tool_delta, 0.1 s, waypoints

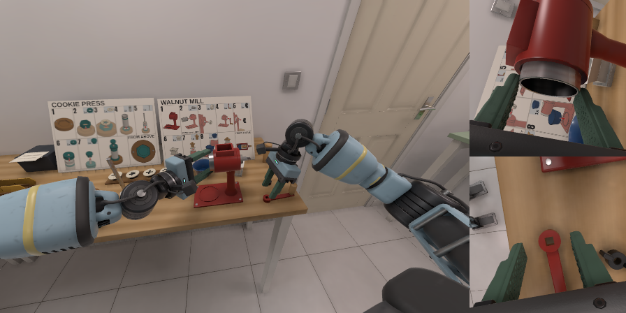R 116 381 378, -30 95 -8, -24 0 97, 48. L -86 285 399, 59 8 81, 3 99 -12, 58. Base. Camera 434, 0 55 83, 100 0 0

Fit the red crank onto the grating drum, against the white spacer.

R500501511500500502500 L503500502500501500490 B500500499
